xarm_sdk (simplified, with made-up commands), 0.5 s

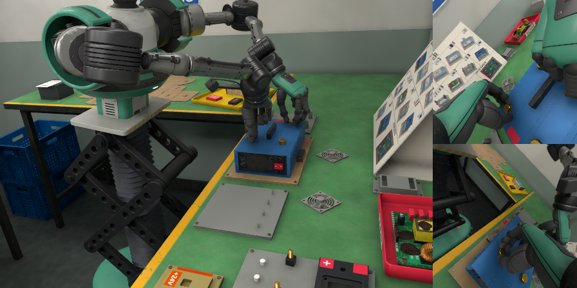R 404 -42 90, 0 -1 -100, -28 96 -1, 10, tips 16 34 123, 24 59 125, 6 59 125, -10 40 64, -21 39 58. L 484 97 89, 0 3 -100, -95 32 1, 14, tips 15 -31 125, 24 -59 126, 6 -61 125, -10 -40 66, -21 -39 60. Base. Camera 681 -938 492, -36 84 -41, 93 36 -8
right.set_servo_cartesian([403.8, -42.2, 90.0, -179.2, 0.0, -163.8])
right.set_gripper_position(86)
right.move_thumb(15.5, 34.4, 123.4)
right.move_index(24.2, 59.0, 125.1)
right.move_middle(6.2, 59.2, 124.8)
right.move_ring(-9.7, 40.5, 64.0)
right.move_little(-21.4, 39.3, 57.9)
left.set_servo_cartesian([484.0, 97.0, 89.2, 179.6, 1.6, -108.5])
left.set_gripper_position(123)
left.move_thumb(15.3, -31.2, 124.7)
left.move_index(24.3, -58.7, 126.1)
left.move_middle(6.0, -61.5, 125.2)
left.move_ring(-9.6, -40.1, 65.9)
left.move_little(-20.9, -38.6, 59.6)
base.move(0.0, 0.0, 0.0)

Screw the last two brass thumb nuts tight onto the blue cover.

right.set_servo_cartesian([404.0, -43.2, 90.6, -179.5, 0.4, -204.8])
right.set_gripper_position(0)
right.move_thumb(17.2, 56.2, 114.8)
right.move_index(21.1, 46.3, 120.4)
right.move_middle(5.5, 47.7, 119.4)
right.move_ring(-9.6, 40.3, 58.2)
right.move_little(-20.9, 40.2, 53.2)
left.set_servo_cartesian([485.1, 98.4, 89.3, 179.4, 0.7, -148.8])
left.set_gripper_position(0)
left.move_thumb(18.0, -58.9, 114.3)
left.move_index(21.2, -46.3, 119.9)
left.move_middle(5.1, -47.1, 119.1)
left.move_ring(-9.5, -40.1, 60.6)
left.move_little(-20.0, -38.9, 56.4)
base.move(-0.1, 0.0, 0.0)
